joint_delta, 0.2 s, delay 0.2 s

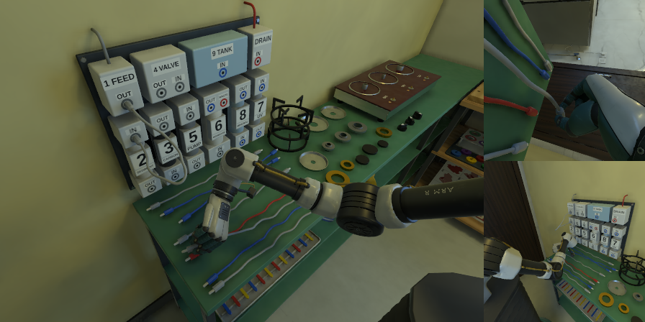R joints 32 20 73 76 -91 -136, 570 -203 870, 64 41 -65, -53 85 2, 4, tips 15 33 124, 16 58 125, 6 45 63, -10 42 56, -22 42 51. Torso joints 374. Base. Camera 388 119 1481, 15 -73 -67, -98 -21 1

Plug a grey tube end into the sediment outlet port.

R456484576391739756496t501513496i502487495m500500500r500502499l501499500 B500500500
